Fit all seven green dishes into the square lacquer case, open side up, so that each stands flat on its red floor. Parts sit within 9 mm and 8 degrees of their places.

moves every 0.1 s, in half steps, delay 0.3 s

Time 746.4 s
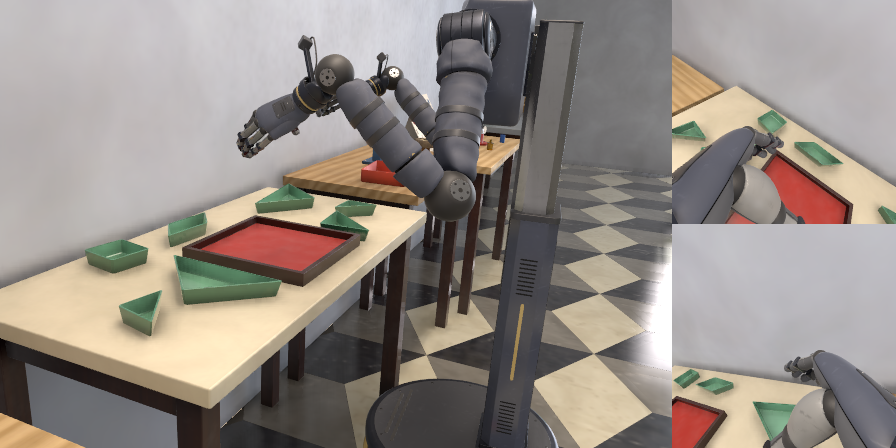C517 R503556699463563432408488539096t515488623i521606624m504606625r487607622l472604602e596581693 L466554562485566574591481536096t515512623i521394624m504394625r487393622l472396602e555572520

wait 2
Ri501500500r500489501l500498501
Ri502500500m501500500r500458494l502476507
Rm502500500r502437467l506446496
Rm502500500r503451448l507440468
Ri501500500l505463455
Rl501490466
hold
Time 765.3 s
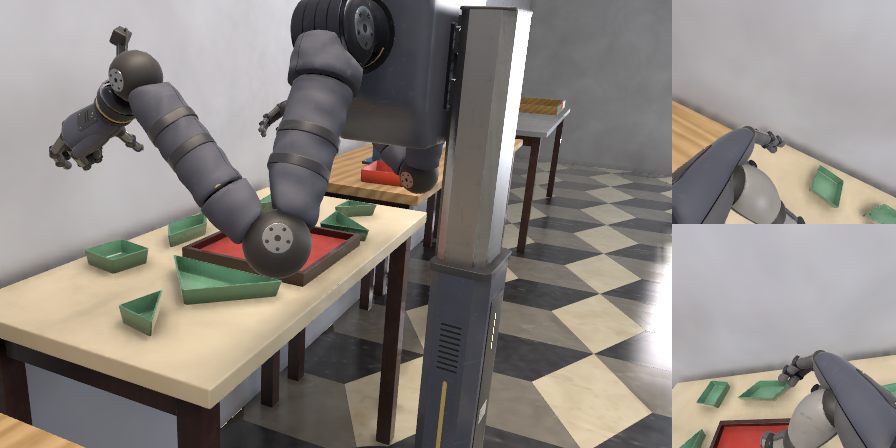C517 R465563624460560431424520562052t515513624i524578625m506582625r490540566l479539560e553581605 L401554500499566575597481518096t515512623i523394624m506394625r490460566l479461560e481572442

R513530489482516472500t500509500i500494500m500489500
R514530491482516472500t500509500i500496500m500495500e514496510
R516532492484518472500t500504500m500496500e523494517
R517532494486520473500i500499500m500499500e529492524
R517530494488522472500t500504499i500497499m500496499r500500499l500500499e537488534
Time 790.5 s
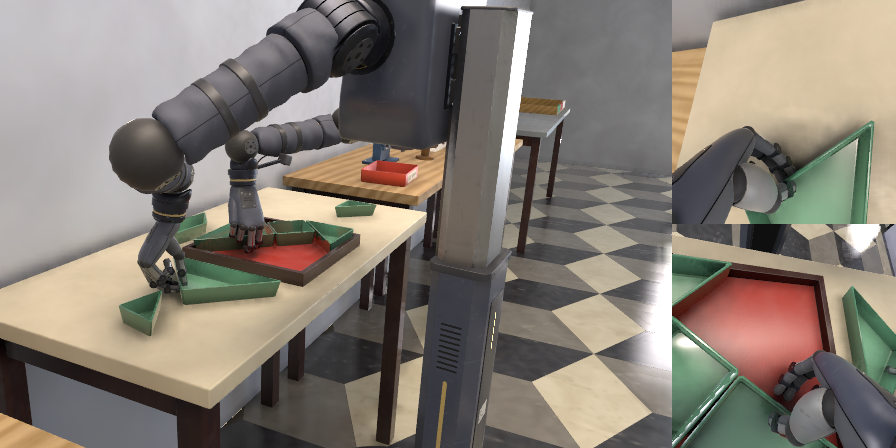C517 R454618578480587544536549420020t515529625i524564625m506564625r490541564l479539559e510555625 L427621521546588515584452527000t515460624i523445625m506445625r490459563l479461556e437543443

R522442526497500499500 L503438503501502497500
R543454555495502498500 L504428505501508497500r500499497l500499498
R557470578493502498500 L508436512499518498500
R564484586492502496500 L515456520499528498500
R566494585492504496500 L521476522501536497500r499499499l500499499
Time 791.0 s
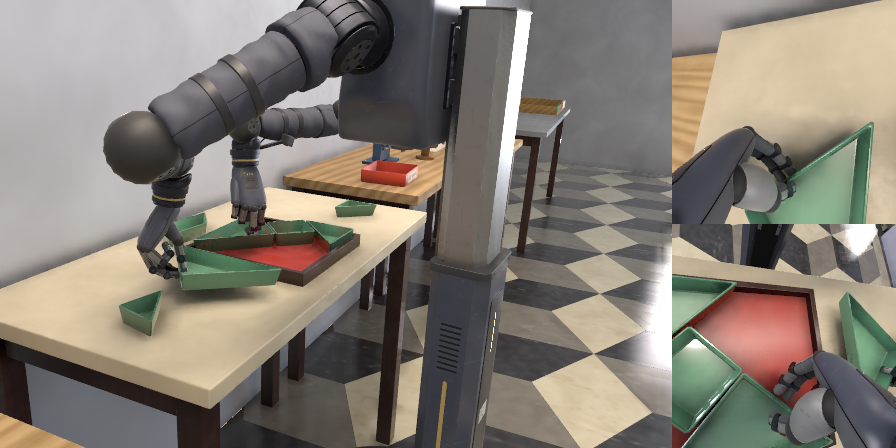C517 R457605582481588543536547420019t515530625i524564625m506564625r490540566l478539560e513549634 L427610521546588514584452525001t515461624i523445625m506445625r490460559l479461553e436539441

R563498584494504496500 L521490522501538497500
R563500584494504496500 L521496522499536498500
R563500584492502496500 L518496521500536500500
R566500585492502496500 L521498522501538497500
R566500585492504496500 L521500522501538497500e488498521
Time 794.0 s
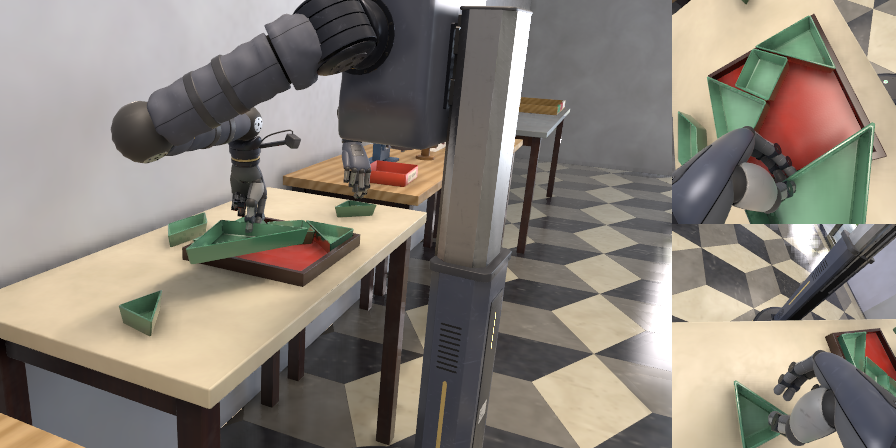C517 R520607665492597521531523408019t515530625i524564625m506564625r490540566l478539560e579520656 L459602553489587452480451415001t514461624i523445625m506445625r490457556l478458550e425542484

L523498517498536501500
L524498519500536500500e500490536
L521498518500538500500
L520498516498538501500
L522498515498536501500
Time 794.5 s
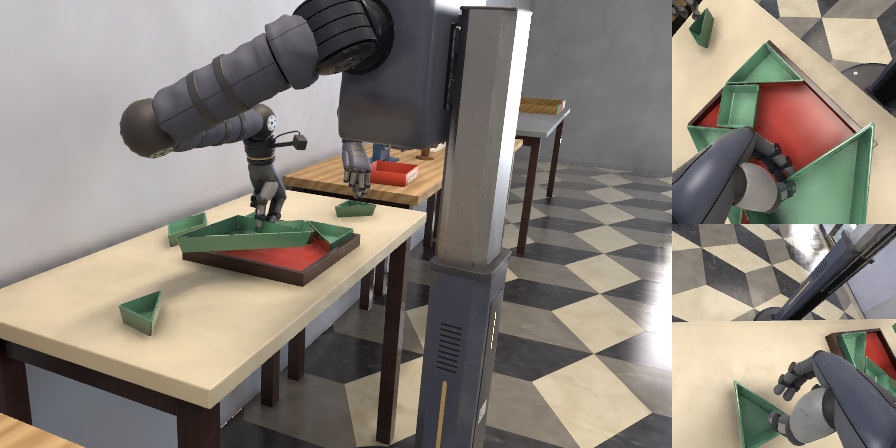C517 R520607665492597521531523408019t515530625i524564625m506564625r490540566l478539560e579520656 L465602558473587459451451428001t514461624i523445625m506445625r490457556l478458550e426541494

L523498517498536501500
L523498517498536501500
L520502516500536500500
L518506515500534500500
L515510512500528500500
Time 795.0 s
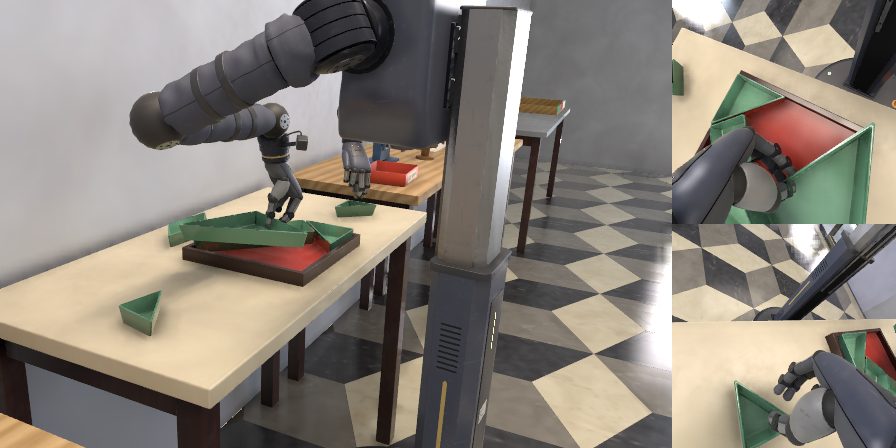C517 R520607665493597521531523408019t515530625i524564625m506564625r490540566l478539560e579520656 L471602564459587472427451452001t514461624i523445625m506445625r490457556l478458550e427540503

L512516509501520502500
L508516504501512502500
L504506501
L502500499
hold
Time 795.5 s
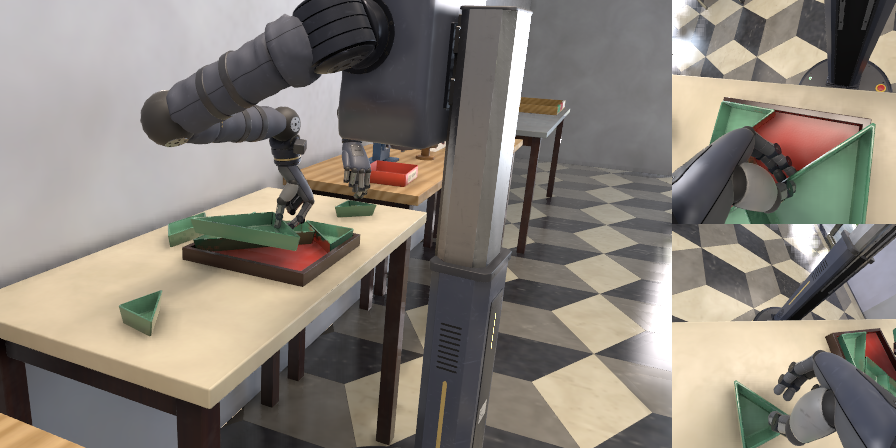C517 R520607665492597521531522408019t515530625i524564625m506564625r490540566l478539560e579520656 L474605567454587483418451470001t514461624i523445625m506445625r490457556l478458550e429541508

hold
R499522498 L499508498
R497542497499500498500 L497520497498498501500
R497548497 L497526499
R500542500 L498526501
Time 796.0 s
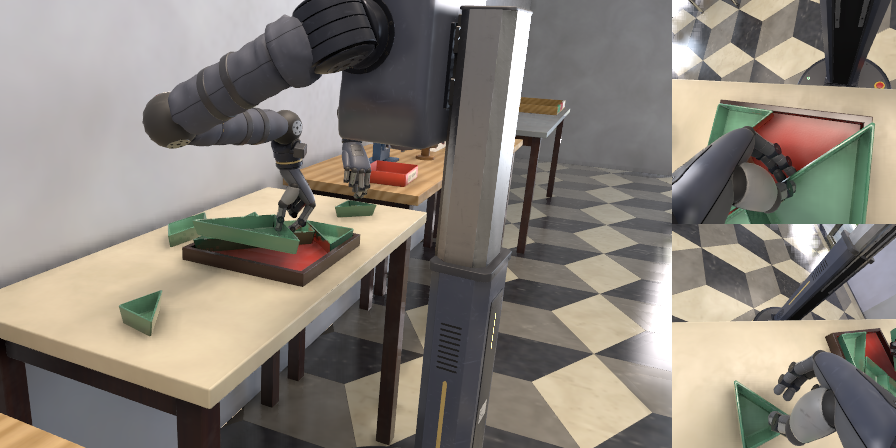C517 R520608665492597521531523408019t515530625i524564625m506564625r490540566l478539560e578521656 L474606567454587484418451470001t514461624i523445625m506445625r490457556l478458550e429541508

R502534499e489512500 L500526500501500502500
R499524498e490506501 L502524499
R500512500 L502522499t500483493i498511495
L500520500
L500516500
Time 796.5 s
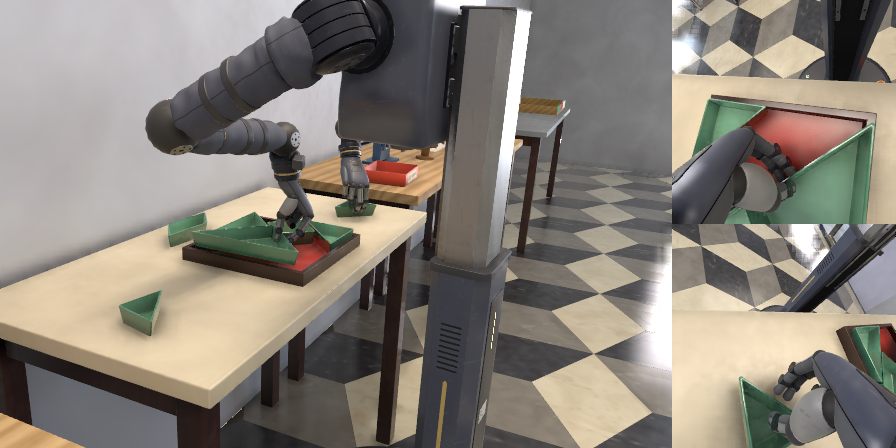C517 R520620664493598521531522407019t515530625i524564625m506564625r490540566l478539560e574526656 L474614567454587483418451470001t514461624i523445625m506445625r490457556l478458550e431545507

L502510499
hold
hold
Rt500505500i500497500m500496500 L500502500500500500500t501486495i499507497m500507497
Rt500506500i500496500m500495500 Lt500495499i500502499m500502499
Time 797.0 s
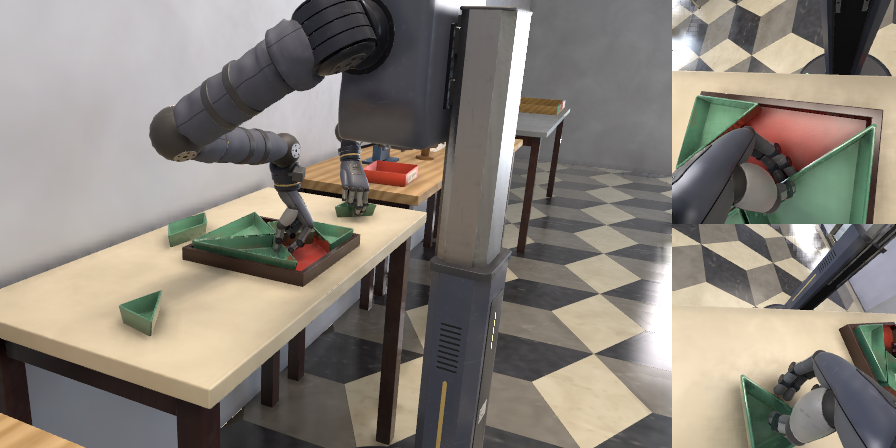C517 R520620664493598521531522408019t515530625i524564625m506564625r490540566l478539560e574526656 L474618567454587483418451470000t514461624i523446625m505445624r490457556l478458550e432546507

Rt500506500i500496500m500495500 L499500498t500501500i500499500m500499500
Rt500506500i500496500m500495500 Lt500502500i500498500m500497500
Rt500506500i500496500m500495500 Lt500503500i500497500m500496500
Rt500506500i500496500m500495500 Lt500504500i500496500m500495500
Rt500500499i500495500m500494500 Lt500506500i500493501m500494501r500501504l500502504
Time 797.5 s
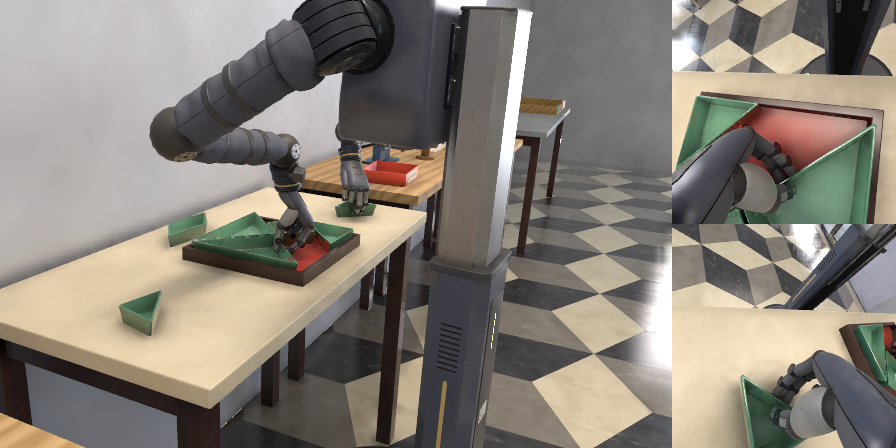C517 R520620664493598521531522408006t515537625i524558625m506557626r490540566l478539560e574526656 L474618567454587483418451470005t514464624i524444625m506443624r490457556l478458550e432547507

Ri500495500m500499499 Lt501505500r500501503l500501503
Rt500504499i500499500m500498499 Li500496501m501497501r500502506l501502505
Rt501513497i499499499m500497498r500500499l500500499 Li500498500r500501504l501501503
Rt501519494i499496498m499493497r500500497l501500497 Li500498500
Rt502520492i498493496m499491495 Li500497500m500499500r500500502l500500502
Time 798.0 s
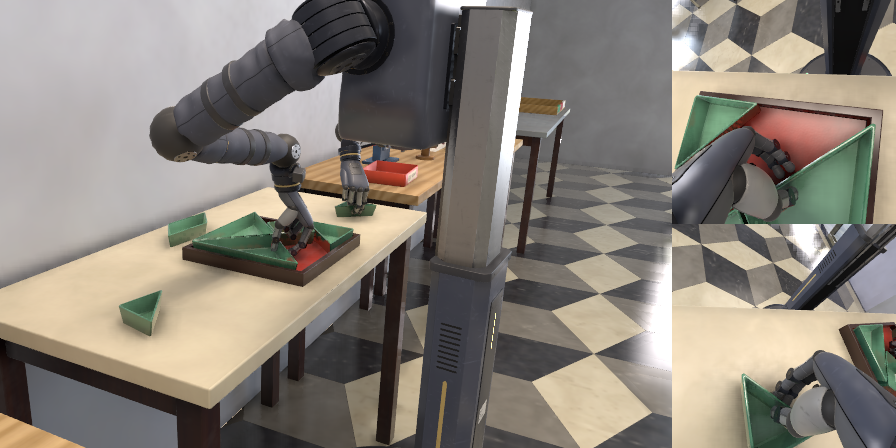C517 R520620664493598521531522408002t515537625i524554626m507554625r490540566l478539560e574526656 L474618567454587483418451470017t515470625i524438626m506437625r490459560l478460554e432546507

R499498498i498492497m499490495r500500497l501501497 L500498500i500498500r500500502
R500490500t502518493r500500497 L500484500r500500502l500500502
R500480500r500500497l500500498 L500468500r500500502
R500464500t501517493i499491496r500500497l500500498 L499450496r500500502l501500502
R501448497 L491438486
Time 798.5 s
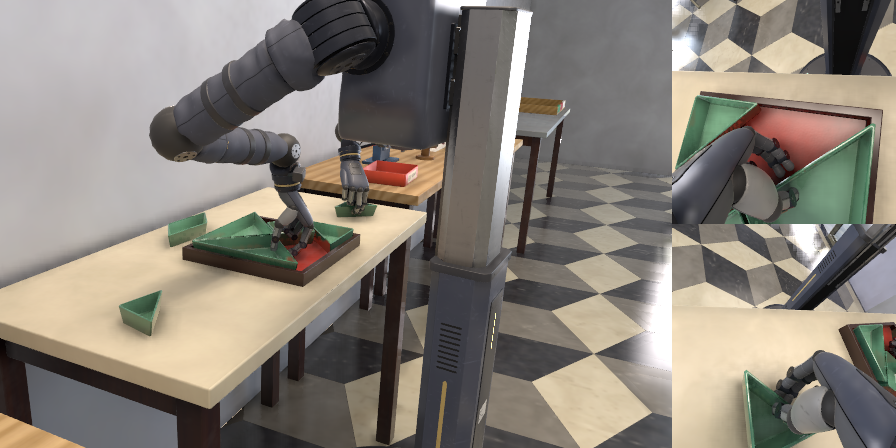C517 R520619664493598521531522408000t515541624i523555626m507554625r490540561l479540556e574526656 L474616567454587483418451470020t515470624i524435625m506436625r490459564l478461558e432546507

R498436488500496500500r500501497l500501498 L475442460501504496500i500501500e466462459
R490430472500492500500 L460456434502506493500
R476442445500486500500 L450472418504506492500
R468464420500480500500i498493497r499501499l500501498 L445486411503506490500
R464480411502478499500 L444494412501508491500
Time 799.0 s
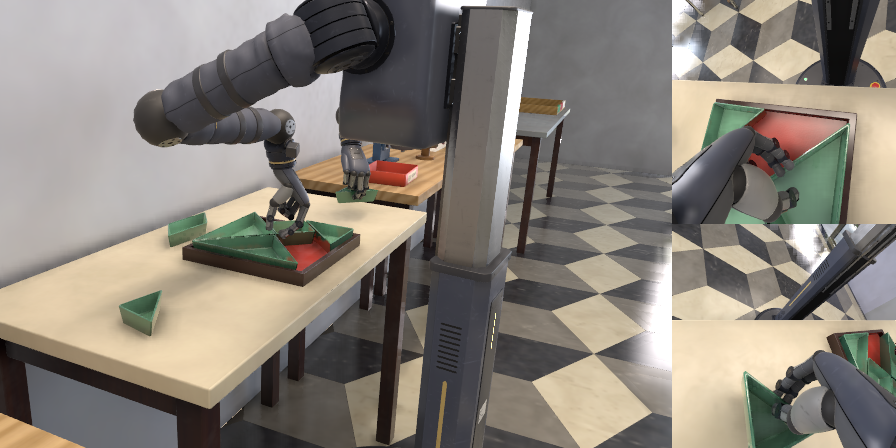C517 R519604660492598521535522409000t515540624i524554625m507554625r491541557l479541553e578519657 L468602557457589485416454472019t515470624i524436625m506436625r490459566l479461560e425538498

R463490407500476500500 L444498414501508491500
R465498406500476500500r500501499 L447498415501506491500
R465500406500476500500 L446498413501506491500
R463500407500476500500 L445500411501508491500
R462498405498476501500 L445500411501508491500
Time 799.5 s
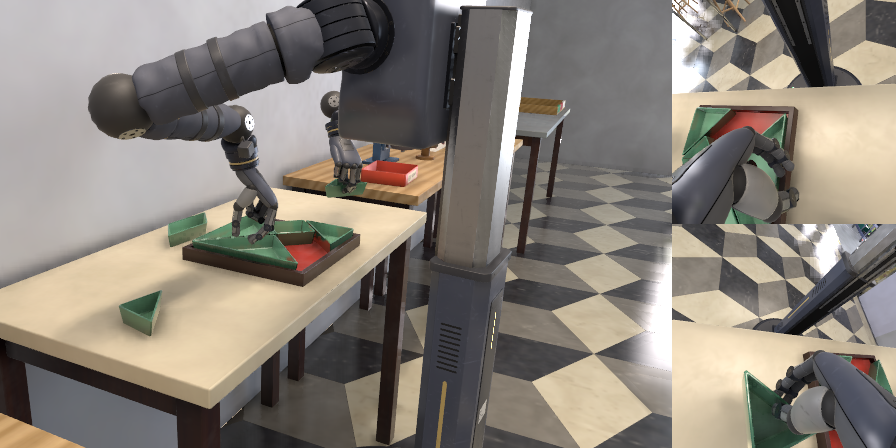C517 R509600638488597519552523418000t515541624i524555625m507554625r490542556l478542551e572524657 L454601535463592490411462476019t515470624i524436625m506436625r490459566l479461560e421530466

R462498405498476501500e429542491 L446500413501506491500
R463500407500476500500 L447500415501506491500
R464500409500474500500 L446502413501508491500e535466431
R465500406500474500500 L446504413501508491500e533466442
R463500407500476500500 L448508419502506493500
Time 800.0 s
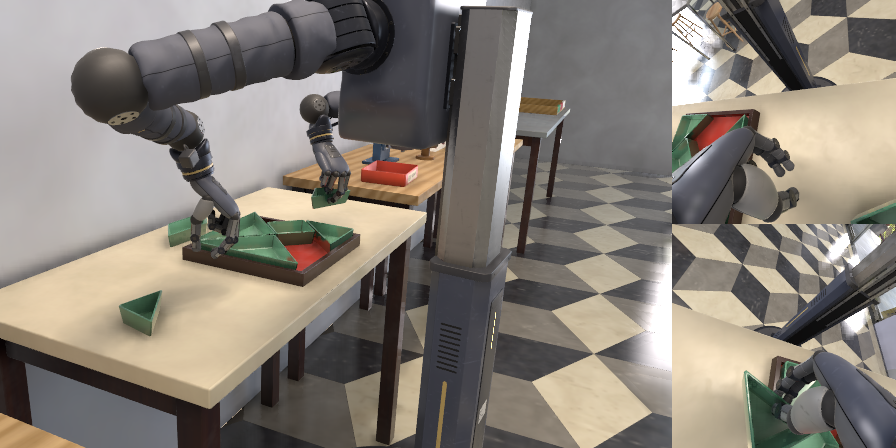C517 R498600609483597515572523434000t515541624i524555625m507554625r490542556l478542551e554537655 L438601509471596495406471482019t515470624i524436625m506436625r490459566l479461560e429520439

R464502409500476500500 L454514429500506494500
R466504415498478501500 L466522446500506494500
R468508422498480501500 L479526465
R477514440500484500500 L490518484
R486518460501490502500
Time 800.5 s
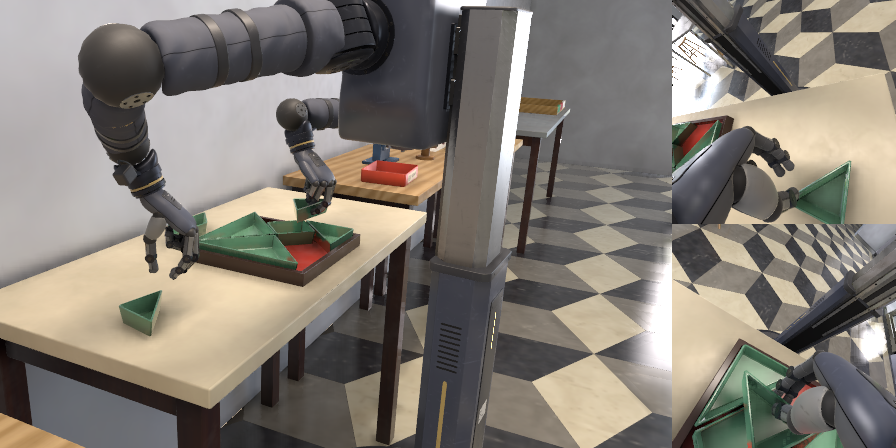C517 R488601584480597511585522452000t515541624i524555625m507554625r490542556l478542551e530548644 L426605490478597498403477487019t515470624i524436625m506436625r490459566l479461560e437514428

R493514481
R498504494498498501500 L503498501
hold
Rt501517494m499489495r500501500
R500500500
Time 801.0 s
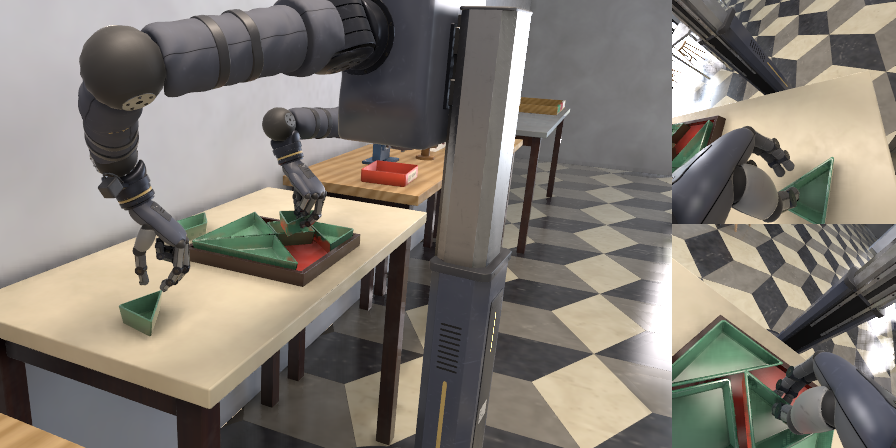C517 R485604576479597510588523458000t515541624i524555625m507554625r490542556l478542551e521552637 L425606488477597497403477487019t515470624i524436625m506436625r490459566l479461560e437515428

R501512502500492500500
R499524504499486498500
R499528503
R500528500
R502528499
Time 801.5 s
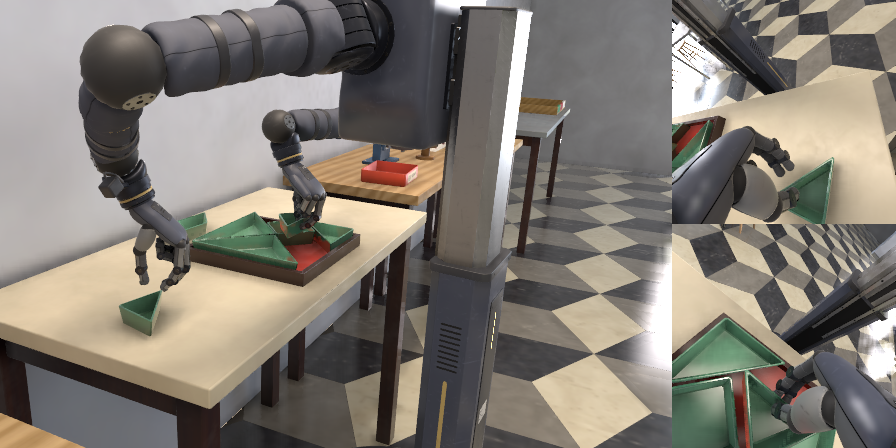C517 R485607577479598508590522463000t516540625i524555625m508553625r490543556l478542551e521552637 L425606488477597497403477487019t515470624i524436625m506436625r490459566l479461560e437515428

R502528499
R500526500
R500522500
R500518500
R500512500
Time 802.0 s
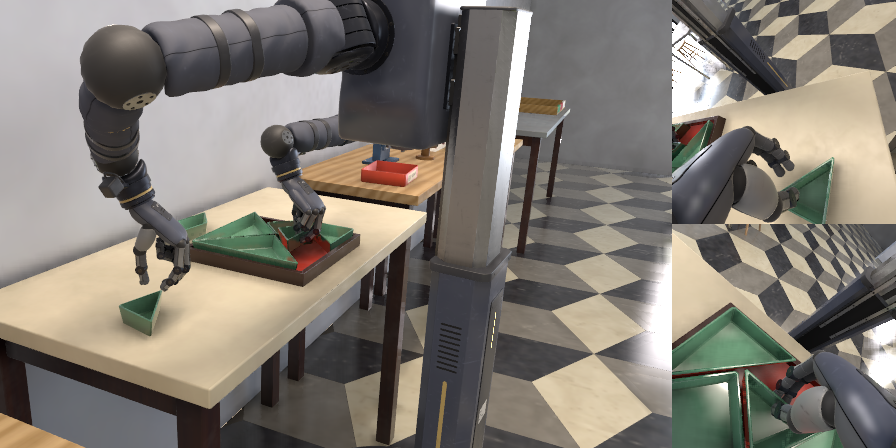C517 R485615576480598508591522464000t516540625i524555625m508553625r490543556l478542551e522555635 L425606488477597497403477487019t515470624i524436625m506436625r490459566l479461560e437515428

hold
hold
R500502500t501514495i499495498m498492495
Rt500505499i500498500m499497499
R502500499t500499500i500501500m500501500
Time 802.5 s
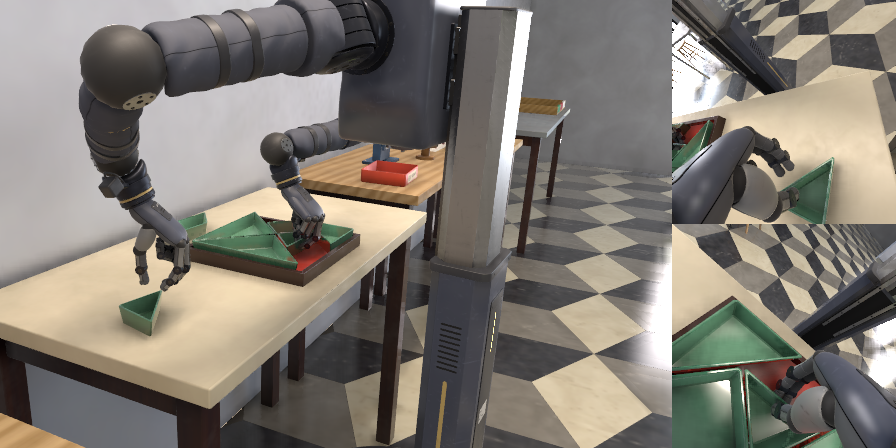C517 R484618577479598508591522464000t516540625i524555625m508553625r490543556l478542551e522555635 L425606488477597497403477487019t515470624i524436625m506436625r490459566l479461560e437515428

Rt500498500i500502500m501502500
Rt500497500i500504500m501504500
Rt500497500i500505500m500504500
Rt499491499i500509500m499510500r500498503l500499504
Rt499493499i500505500m499508500r500497504l500499503
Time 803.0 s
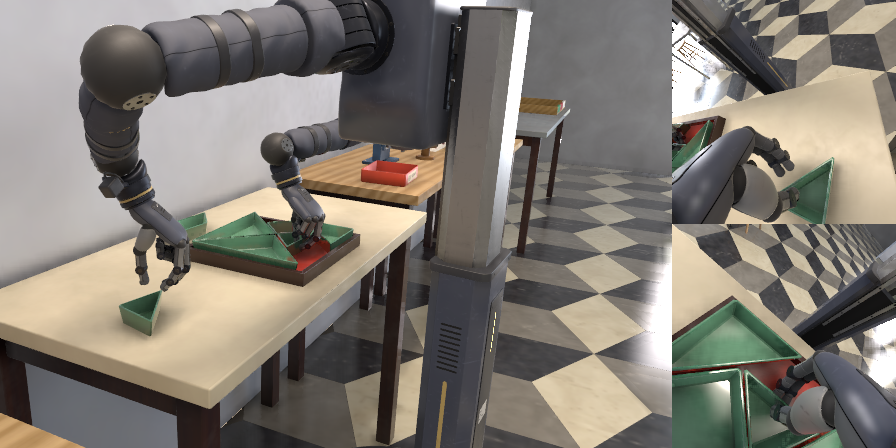C517 R485618576479598508591522464005t516536625i524558625m508556625r490543556l478542551e523556635 L425606488477597497403477487019t515470624i524436625m506436625r490459566l479461560e437515428

Rm499505500r500500505l501498506
Rm499501500r500499503l500499503
Rr500500502l500500503
Rr500500502l500500502
R500496500r500500502
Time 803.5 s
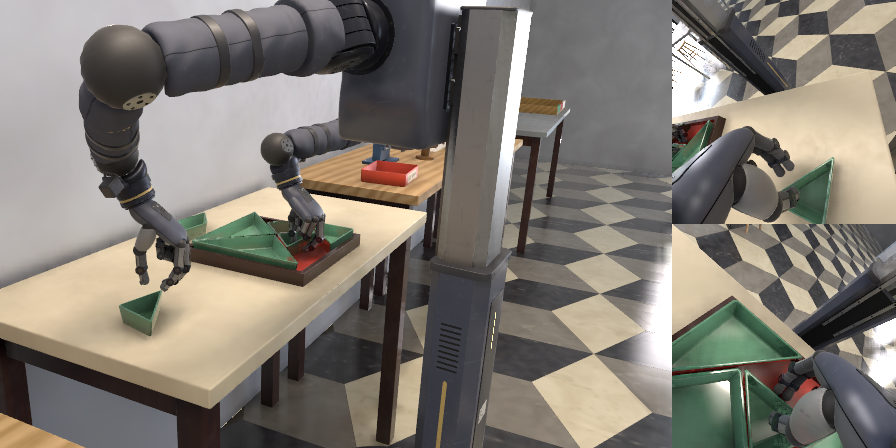C517 R485618576479598508591522464020t515529624i524564625m507564625r490541561l478539556e523556635 L425606488477597497403477487019t515470624i524436625m506436625r490459566l479461560e437515428

R500484500r500500502
R498468501r500500502l501500501
R495450504r500500502
R486440507
R459446516503502501500
R429458527504504505500
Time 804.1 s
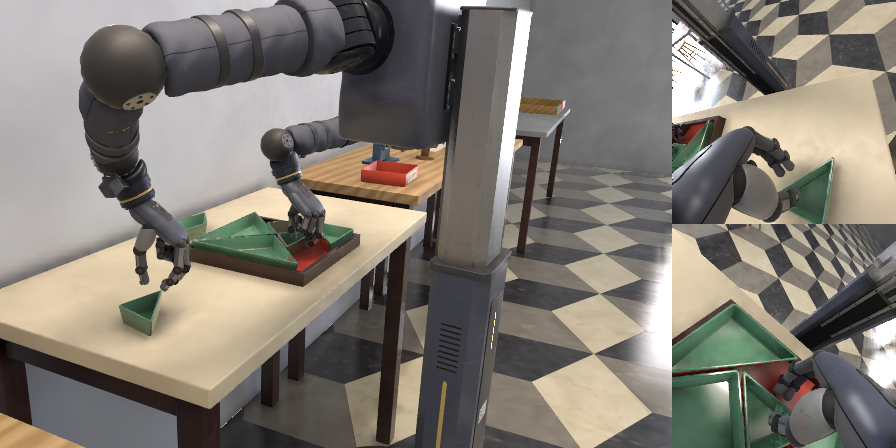C517 R484613577479598508591522464020t515529624i524564625m507564625r490541565l479539559e521553636 L425606488477597497403477487019t515470624i524436625m506436625r490459566l479461560e437515428

R413474535502506506500
R408488539502506506500
R408496539504506505500
R408498539505506507500
R408500539503506508500
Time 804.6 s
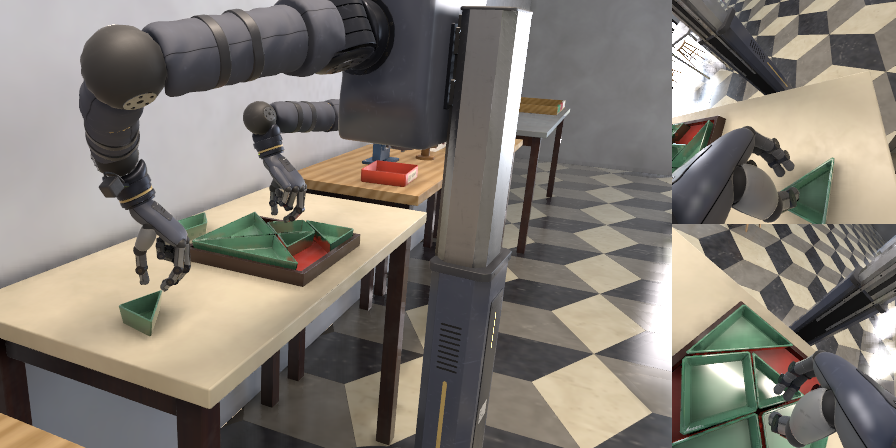C517 R465601585476597511588526460020t515529624i524564625m507564625r490541566l479539559e512547635 L425606488477597497403477487019t515470624i524436625m506436625r490459566l479461560e437515428

R407500537503506508500
R407500537505506507500
R409502536505506507500
R415508534503506508500
R424514531503506508500
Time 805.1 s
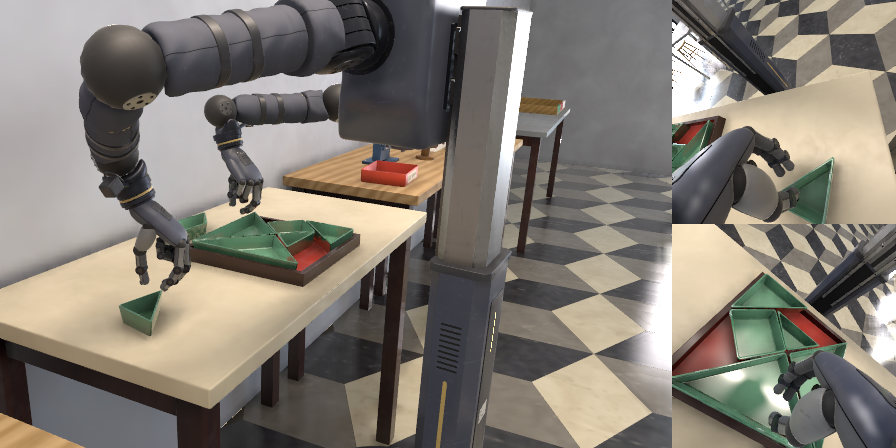C517 R439601596472595515584532456020t515529624i524564625m507564625r490541566l479539559e499541628 L425606488477597497403477487019t515470624i524436625m506436625r490459566l479461560e437515428

R443522524504504505500
R463526515503502503500
R482518509
hold
R502500499501500502500
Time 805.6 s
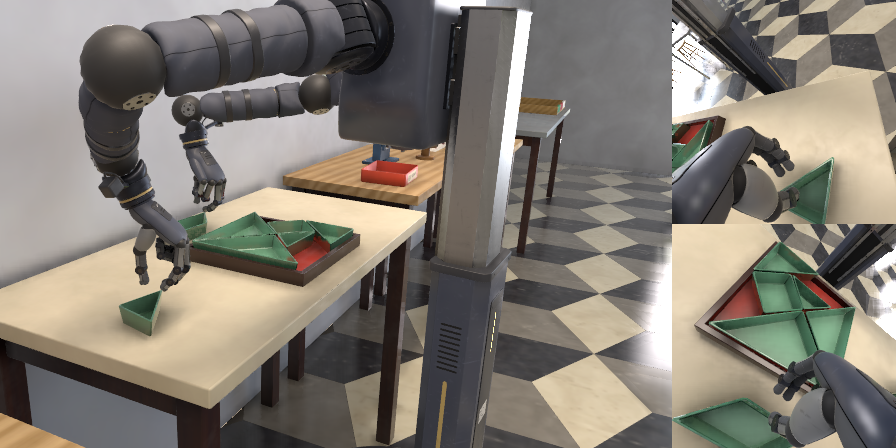C517 R421606603469593519581536453020t515529624i524564625m507564625r490541566l479539559e488537616 L425606488477597497403477487019t515470624i524436625m506436625r490459566l479461560e437515428

R502500499
R500504500
R500522500
R500540500501502502500
R500548500
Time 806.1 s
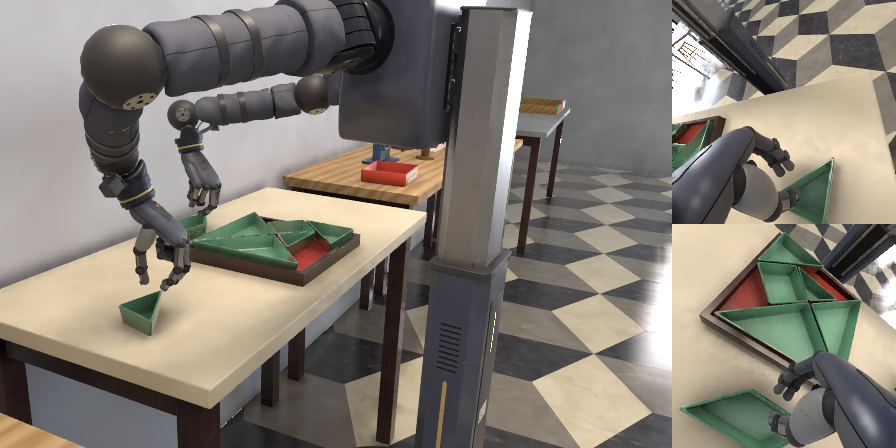C517 R420606604468593519580537453020t515529624i524564625m507564625r490541566l479539559e488537615 L425606488477597497403477487019t515470624i524436625m506436625r490459566l479461560e437515428

R502546499
R502534499e494502483
R501524502e494496489
R500512500
hold
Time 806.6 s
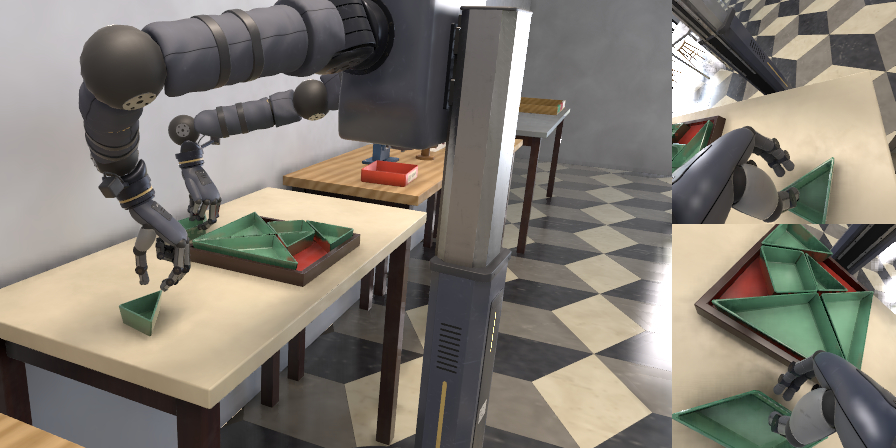C517 R420617603468593520580538453020t515529624i524564625m507564625r490541566l479539559e487540610 L425606488477597497403477487019t515470624i524436625m506436625r490459566l479461560e437515428

hold
hold
Rt500505500i500496500m500495500
hold
Rt500505500i500496500m500495500
Rt500504500i500496500m500495500
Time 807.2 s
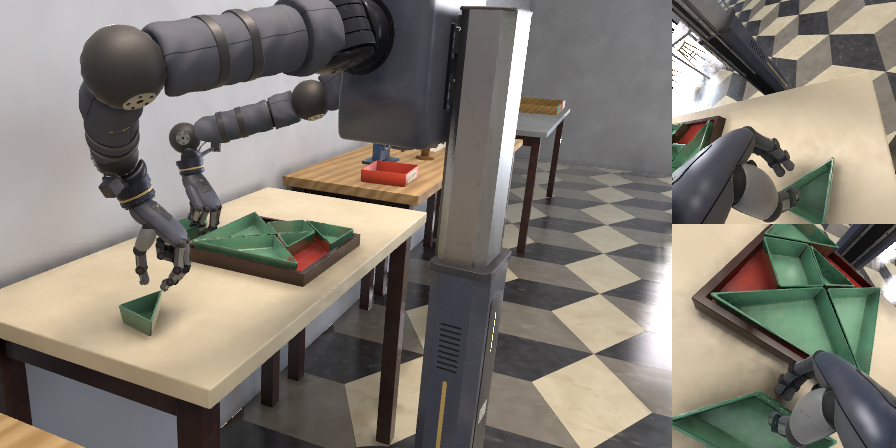C517 R420619604468593520580538453020t515529624i524564625m507564625r490541566l479539559e486540609 L425606488477597497403477487019t515470624i524436625m506436625r490459566l479461560e437515428

Rt500504500i500496500m500495500
Rt500504500i500496500m500495500
Rt500499500i500495500m500494500
R500500500t500499500i500495500
R500496500t500502499m500499499
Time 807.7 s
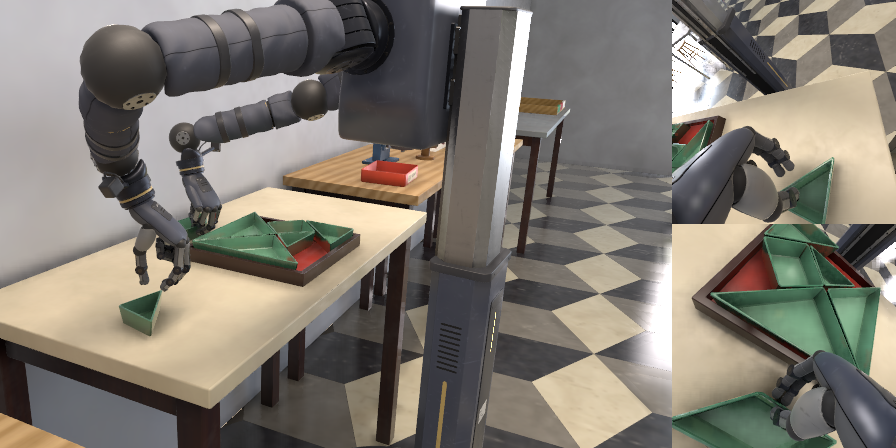C517 R420619604468593520580538453005t515536625i524557625m507555626r490541566l479539559e486540609 L425606488477597497403477487019t515470624i524436625m506436625r490459566l479461560e437515428

R500486500t501510497i499499499m499498498
R500470500t501516495i498497498m499495497r500500497l500500497
R500454500t502519494i498494497m499492496
R508440497i498492497r500500497
R519430489498498501500t501516494r500500497l501501498
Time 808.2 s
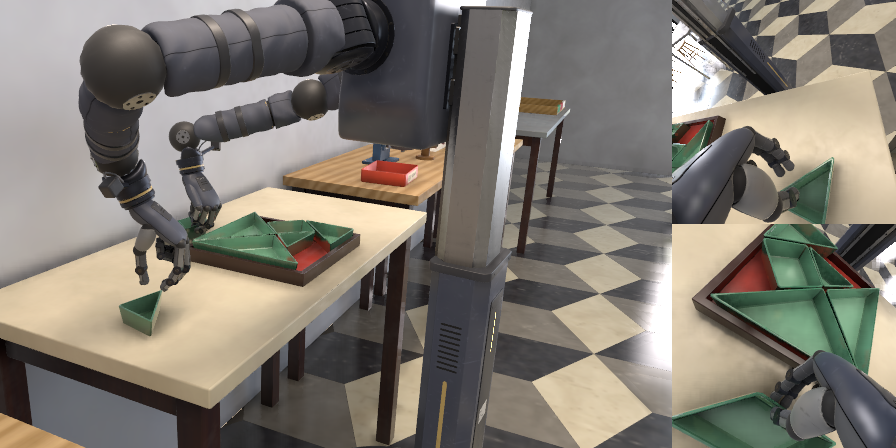C517 R420617604468593520580538453001t515537624i524553625m506553626r490541566l479539559e487539611 L425606488477597497403477487019t515470624i524436625m506436625r490459566l479461560e437515428

R541436479m499491496l501501498
R570454463500498500500r500500497l500501498
R588476454
R592488449500496500500r500501497l500500498e547516543
R594496448499496498500
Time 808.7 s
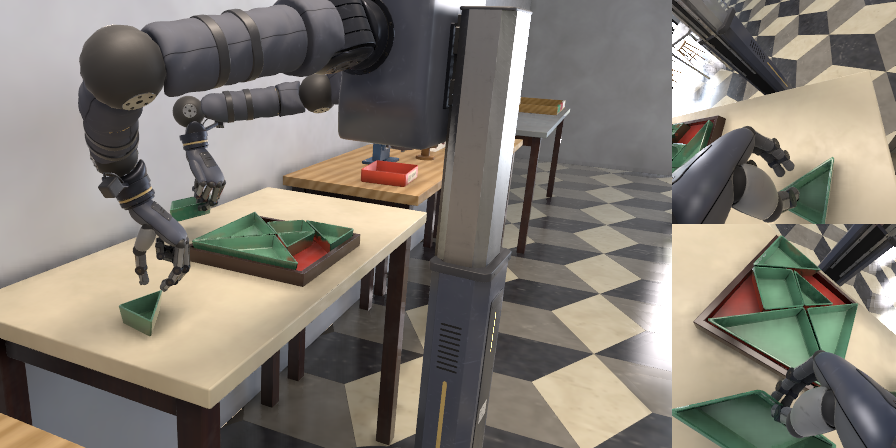C517 R426601600467593519580538453000t515538624i524553625m506553626r490541561l479540555e494537625 L425606488477597497403477487019t515470624i524436625m506436625r490459566l479461560e437515428

R594500448499496498500r499501498l500501498
R594502448499496498500
R593500446
R592500449500496500500t501516494r500501499l500500499
R592500449
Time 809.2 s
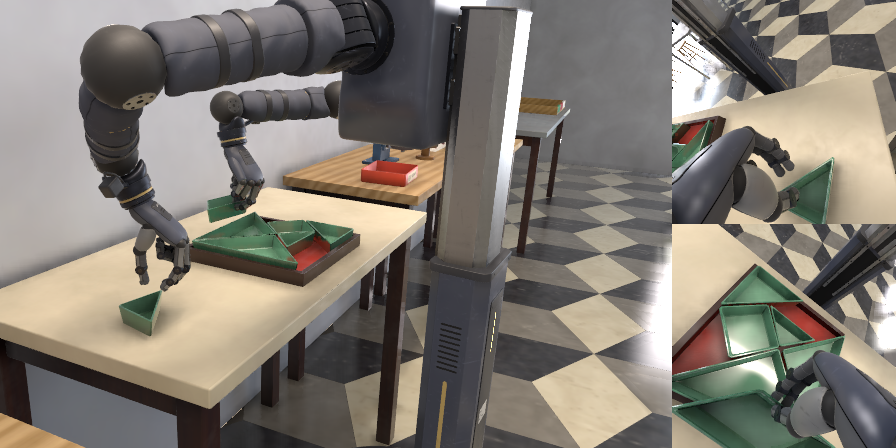C517 R452599586467593518581538456000t515538624i524553625m505552626r490542557l478541552e507543634 L425606488477597497403477487019t515470624i524436625m506436625r490459566l479461560e437515428

R592500449497498499500
R592502449497496499500
R589504452
R583506454500498500500
R570512463500498500500
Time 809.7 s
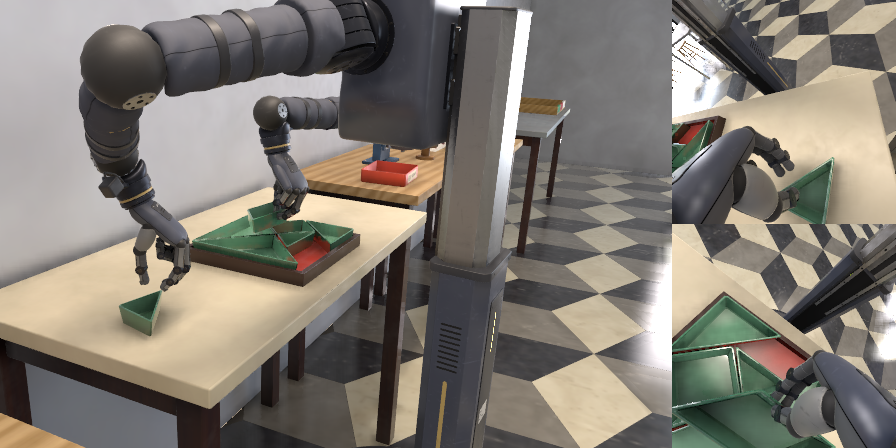C517 R480599570466593516583537459000t515538624i524553625m505552626r490543556l478542551e515550635 L425606488477597497403477487019t515470624i524436625m506436625r490459566l479461560e437515428

R551518471
R530516483499498498500
R513508493
hold
Rt500516494
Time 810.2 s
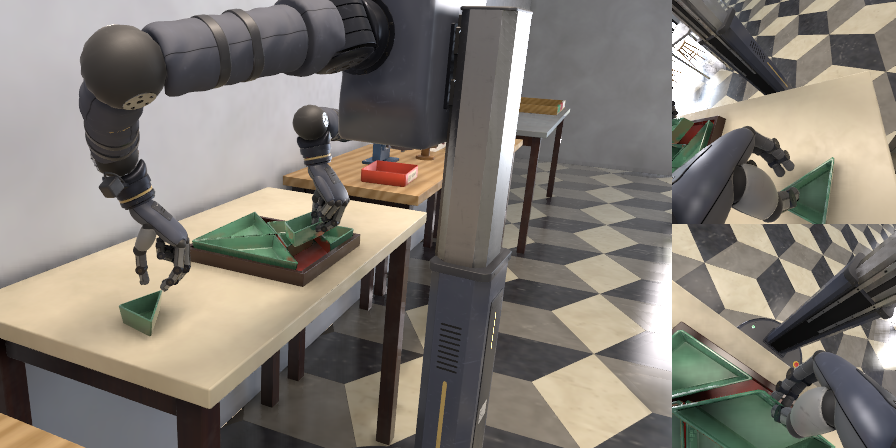C517 R497603561466593515584537460000t515538624i524553625m505552626r490543556l478542551e519556632 L425606488477597497403477487019t515470624i524436625m506436625r490459566l479461560e437515428

hold
R500504500503496501500 L500510500
R501516497508490504500 L500530500500502500500
R501524497508490504500 L500544500
R500526500 L499546498
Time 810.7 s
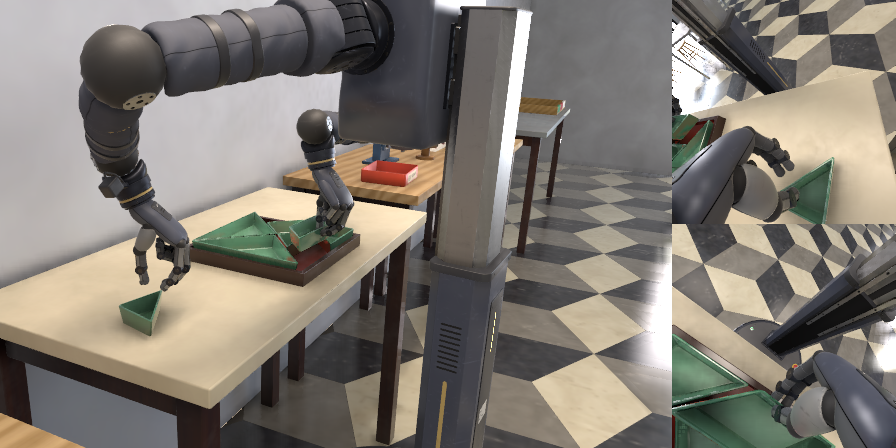C517 R497603561466593515584537461000t515538624i523553625m505552626r490543556l478542551e519556632 L425606488477597497403477487019t515470624i524436625m506436625r490459566l479461560e437515428

R500526500 L500538500
R502524499 L502528499
R503522501 L502518499
R500520500
R500518500
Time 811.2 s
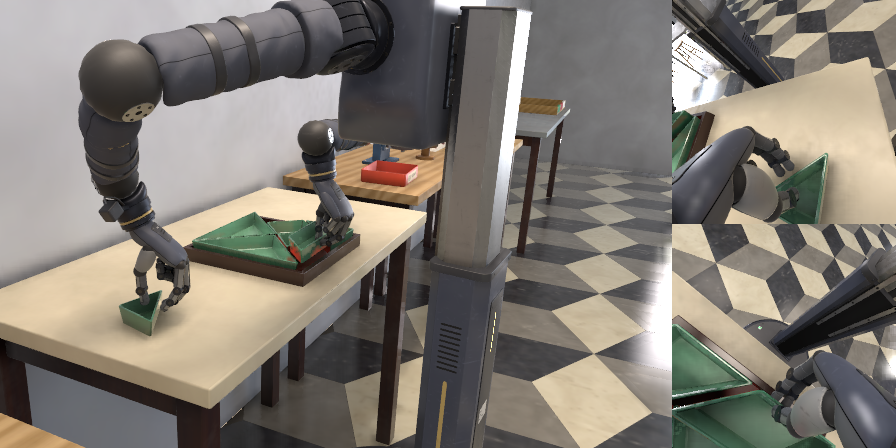C517 R497611561464592517586539466000t515538624i523553625m505552626r490543556l478542551e519558630 L425618488477597497403477488019t515470624i524436625m506436625r490459566l479461560e435520432

R500514500
R500508500
hold
hold
Rt499512496i499495498m500494497 Lt500495500i500504500m500505500
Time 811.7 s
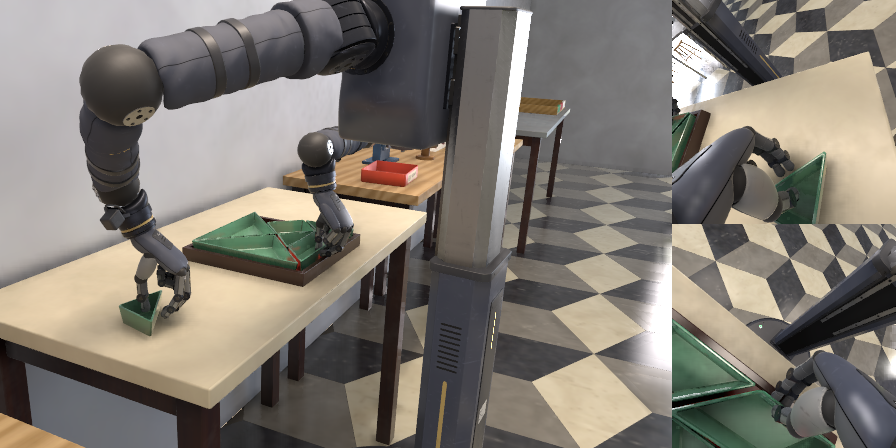C517 R497615561464592517586539466000t515538624i523553625m505552626r490543556l478542551e520559630 L425619488477597497403477488019t515470624i524436625m506436625r490459566l479461560e435520432

R500498500t500504499i500498499m500498499 Li500505500
R500496500t500499500i500501500m500501500 Lt500495500i500505500m500506500
R500494500t500498500i500502500m500502500 L500500500t500495500i500505500m500506500
R500482500t500497500i500503500m500503500 Lt500495500i500505500m500506500
R501468502502500499500t500497500i500504500m500504500 Lt500495500i500506500m500506500
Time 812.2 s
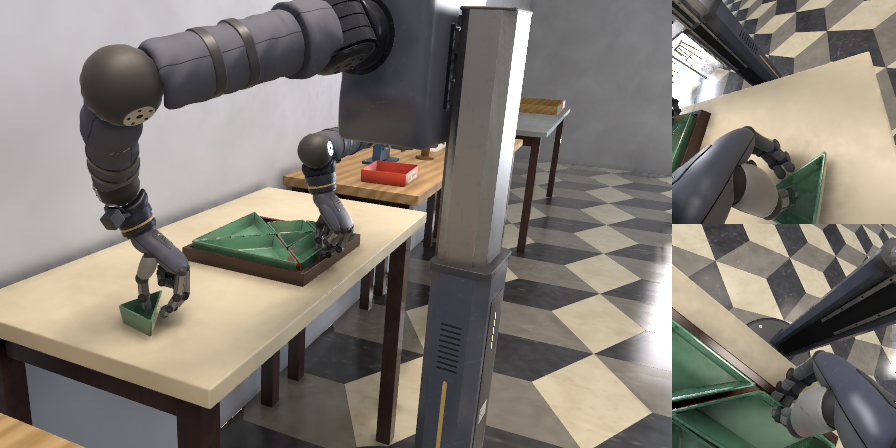C517 R497615561464592517586539466001t514537625i524554625m506553626r490543556l478542551e520559630 L425619488477597497403477488011t515466625i524440625m506440626r490459566l479461560e435520432

R499450504502502499500t500489500i500513500m500515499r500500503l501499504 Lt500495500i500506500m500505500
R498434511499506498500t500482500i500520500m500521499r500499504l500499503 Lt500495498i500502499m500502498
R493430534496514495500i500517500m500518500r500498507l501498506 Lt501488496i499503498m499504497r500500498l500500498
R490434556495522491500l500500503 L500500500t502482492i498506496m499507495r500500497
R487448572494530489500r500501503l500500503 L501490502t502483493m499508496r500500497l501500497
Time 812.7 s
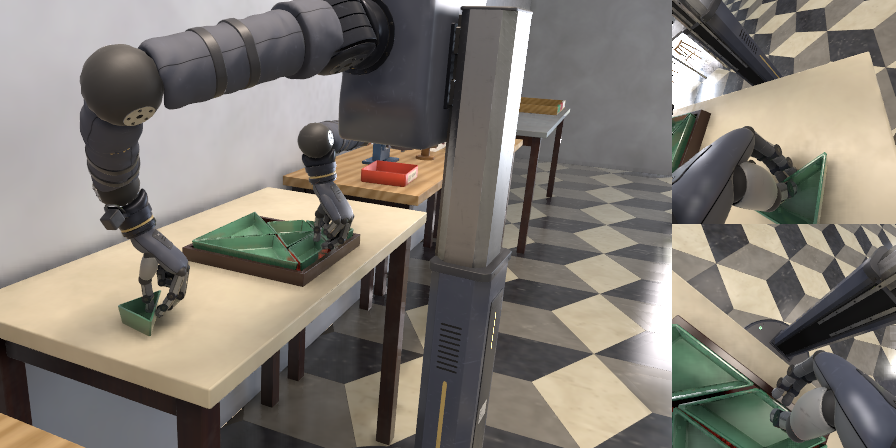C517 R497604562465592518585539465028t514525625i524568625m506569625r490542559l478541554e518555631 L425619488477597497403477488001t515463625i524447626m507447626r490459566l479461560e435520432

R486466581494534489500t501499500r500500502l500500502 L501478502t502483494i498509497m499509496r500500497
R484478586494536489500m501500500r500500502 L501460502r500500497l501499497
R484484586492536490500 L503446501t502483494r500500497
R486488586492534490500r500499501l501500501 L506434517500496500500t502483493r500500497l500500498
R486488586491534493500 L511432537500492500500r500499497l500500498e496478499
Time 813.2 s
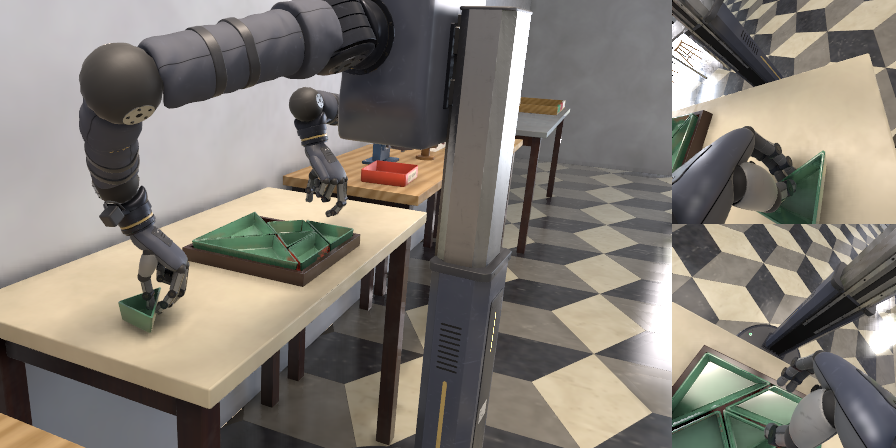C517 R494592582479596520575529440046t515516625i524577625m506578626r490541565l478540558e529545646 L425614489477597497403477488000t515460624i524446625m505447625r490459562l479460556e435518430

R484488588491536493500l501499501 L521448567500486500500
R484488588489536493500 L528470592500480500500r500499498l500499498
R484488588489534493500 L533486605500478500500
R484488588490534495500 L533494607500478500500
R484488586488536496500 L533498605500478500500r499499499l500499499e463526575
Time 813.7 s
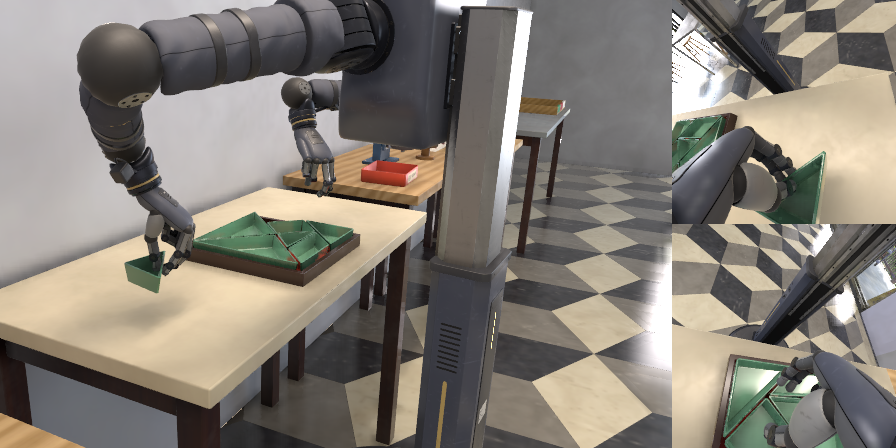C517 R491588603492598516554518418046t515516625i524577625m507578626r490540566l479539560e545536655 L429600499478597496405477480000t515460624i524447626m505447626r490459558l479460553e433516433

R486488586488536496500 L532500603500478500500e465522580
R488488587489534498500 L533500605502478499500e470522583
R486488588489534498500 L535498604502476499500
R486488588489534498500 L532498603501476502500
R488488587489534500500 L532500603500478500500
